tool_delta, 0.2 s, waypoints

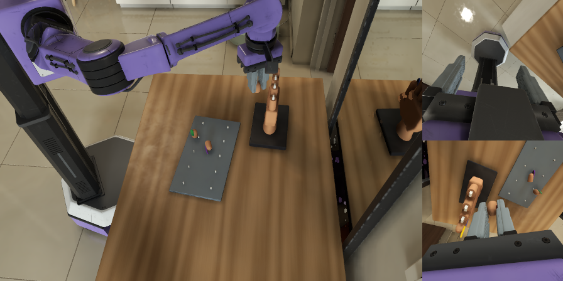R 80 642 641, -1 100 -1, -93 -1 -36, 18. L -215 507 1098, 0 100 0, 40 0 -92, 94. Base. Camera 1716, -5 81 59, 100 6 0

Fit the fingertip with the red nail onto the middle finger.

R482449474501499545482 L500500500 B500500500
